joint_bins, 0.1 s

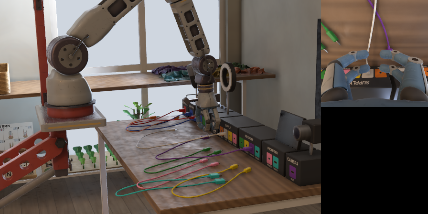R joints -3 45 114 0 18 -86, 777 30 47, 5 0 -100, 1 100 0, 22, tips 19 -19 131, 18 19 130, -18 19 130, -18 -19 130. Torso joints 446. Base. Camera 85 -1744 527, 27 94 -20, 96 -28 -3

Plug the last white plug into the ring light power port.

120 127 131 128 127 136 46 128 128 128 128 128 128 128 128 128 128 128 128 128 128 128 128
